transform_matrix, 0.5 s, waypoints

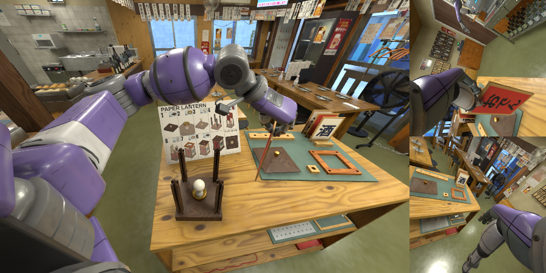R 421 -361 354, 0 0 -100, 100 0 0, 96, tips 15 -12 123, 21 106 124, 4 106 125, -13 107 122. L 508 116 333, 50 4 -86, -20 98 -7, 0, tips 15 -43 124, 24 -54 125, 7 -55 124, -10 -43 56. Base. Head 40 37. Camera 132 56 556, 61 51 -60, 65 -76 0
right matrix: 0.000 1.000 0.002 0.421 1.000 0.000 0.002 -0.361 0.002 0.002 -1.000 0.354; gripper: 0.096; thumb: 0.015 -0.012 0.123; index: 0.021 0.106 0.124; middle: 0.004 0.106 0.125; ring: -0.013 0.107 0.122
left matrix: -0.842 -0.197 0.502 0.508 -0.205 0.978 0.041 0.116 -0.499 -0.068 -0.864 0.333; gripper: 0.000; thumb: 0.015 -0.043 0.124; index: 0.024 -0.054 0.125; middle: 0.007 -0.055 0.124; ring: -0.010 -0.043 0.056
base: 0.000 0.000 0.000
head: 0.702 0.648

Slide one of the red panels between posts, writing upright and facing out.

right matrix: 0.000 1.000 0.002 0.421 1.000 0.000 0.000 -0.361 0.000 0.002 -1.000 0.354
left matrix: -0.818 0.368 0.442 0.449 0.286 0.927 -0.241 0.222 -0.498 -0.071 -0.864 0.401; thumb: 0.022 -0.088 0.093; index: 0.017 -0.029 0.111; middle: 0.004 -0.031 0.108
head: 0.703 0.647
